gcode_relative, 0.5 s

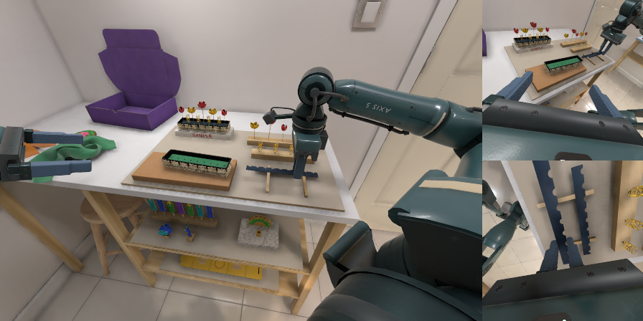R 325 -386 868, -1 0 -100, 71 -70 -1, 18. L 538 28 972, 7 -92 -38, -100 -7 0, 110. Base. Head -35 37. Camera 100 -50 1184, 65 -46 -60, -58 -82 0

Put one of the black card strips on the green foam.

T1 G91 G1 X77.1 Y73.9 Z32.8 A-2.5 B2.4 C-2.1 S17.1
